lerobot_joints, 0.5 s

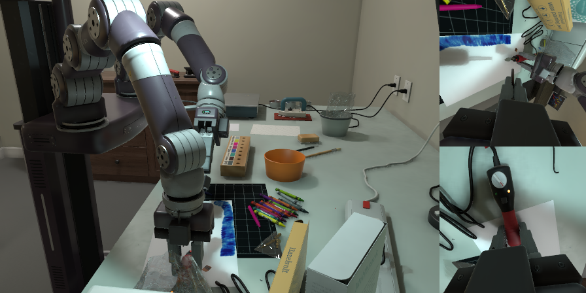R joints 43 53 7 83 0 38 47, 406 -515 20, 0 1 -100, -100 0 0, 28. L joints -47 48 13 68 66 33 -6, 408 -340 142, -1 -71 -70, 0 -70 71, 7. Torso joints 618. Base. Camera 539 -1031 442, -13 93 -34, 99 13 -1
{"right_j1.pos": 43.4, "right_j2.pos": 53.0, "right_j3.pos": 6.5, "right_j4.pos": 82.8, "right_j5.pos": 0.3, "right_j6.pos": 37.8, "right_j7.pos": 46.6, "right_grip.pos": 30, "left_j1.pos": -46.6, "left_j2.pos": 48.1, "left_j3.pos": 13.1, "left_j4.pos": 67.7, "left_j5.pos": 65.7, "left_j6.pos": 32.8, "left_j7.pos": -5.5, "left_grip.pos": 7, "t1.pos": 618.5, "forward.pos": 0.0, "left.pos": 0.0, "turn_left.pos": 0.0}

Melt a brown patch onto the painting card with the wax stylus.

{"right_j1.pos": 42.4, "right_j2.pos": 48.6, "right_j3.pos": 6.3, "right_j4.pos": 85.6, "right_j5.pos": 0.3, "right_j6.pos": 39.6, "right_j7.pos": 47.6, "right_grip.pos": 0, "left_j1.pos": -47.0, "left_j2.pos": 49.7, "left_j3.pos": 12.8, "left_j4.pos": 66.3, "left_j5.pos": 65.6, "left_j6.pos": 32.6, "left_j7.pos": -5.1, "left_grip.pos": 4, "t1.pos": 618.5, "forward.pos": -0.1, "left.pos": 0.0, "turn_left.pos": 0.0}
